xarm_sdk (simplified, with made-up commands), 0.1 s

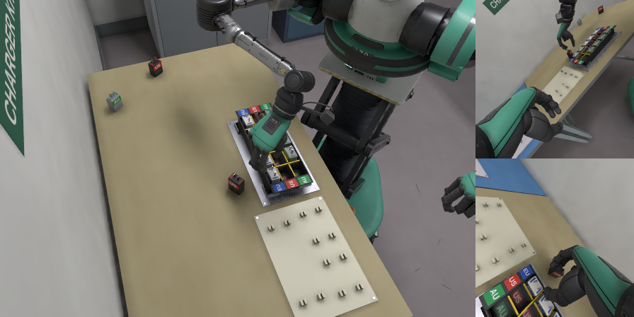R 495 -47 925, -3 0 -100, 99 -16 -3, 40, tips 15 19 124, 24 74 126, 6 75 125, -10 40 66, -22 40 59. L 401 372 1004, 3 -4 -100, -62 78 -5, 13, tips 15 -33 124, 24 -61 126, 6 -61 125, -10 -41 66, -22 -39 60. Base. Camera 1029 246 1751, -48 -35 -80, -60 80 0
right.set_servo_cartesian([494.7, -46.7, 924.9, -178.3, 0.2, 80.8])
right.set_gripper_position(355)
right.move_thumb(14.9, 19.4, 124.5)
right.move_index(23.9, 74.2, 125.8)
right.move_middle(6.0, 74.7, 125.4)
right.move_ring(-9.8, 40.0, 65.7)
right.move_little(-21.8, 39.5, 59.4)
left.set_servo_cartesian([401.4, 371.6, 1004.4, -177.3, 0.1, -141.5])
left.set_gripper_position(119)
left.move_thumb(14.7, -32.8, 124.2)
left.move_index(23.7, -61.2, 125.6)
left.move_middle(6.3, -61.2, 124.9)
left.move_ring(-10.2, -40.5, 66.0)
left.move_little(-21.7, -39.4, 59.7)
base.move(0.0, 0.0, 0.0)

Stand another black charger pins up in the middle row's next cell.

right.set_servo_cartesian([503.0, -52.8, 924.5, -177.2, -0.2, 89.8])
right.set_gripper_position(356)
right.move_thumb(15.0, 19.2, 124.5)
right.move_middle(6.0, 74.8, 125.4)
right.move_ring(-9.8, 40.0, 65.8)
right.move_little(-21.6, 39.5, 59.6)
left.set_servo_cartesian([401.5, 371.6, 1004.4, -177.3, 0.1, -141.5])
left.set_gripper_position(121)
left.move_middle(6.3, -61.3, 124.9)
left.move_ring(-10.3, -40.6, 65.5)
left.move_little(-21.5, -39.4, 59.7)
base.move(0.1, 0.0, 0.0)
